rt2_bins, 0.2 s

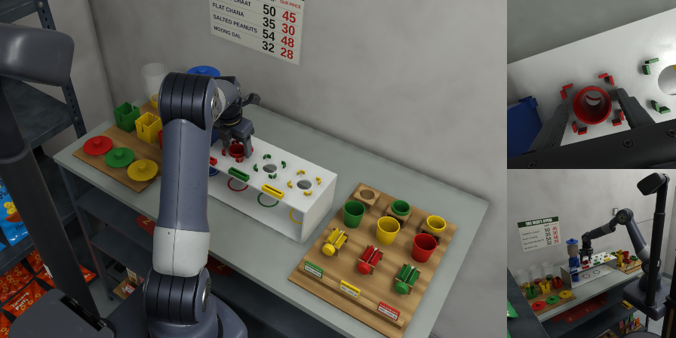R 541 216 153, 21 -1 -98, 0 -100 1, 68. Base. Camera -276 -411 1053, 59 41 -69, 58 -82 1

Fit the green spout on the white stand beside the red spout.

0 130 123 140 128 128 128 98 128 128 128
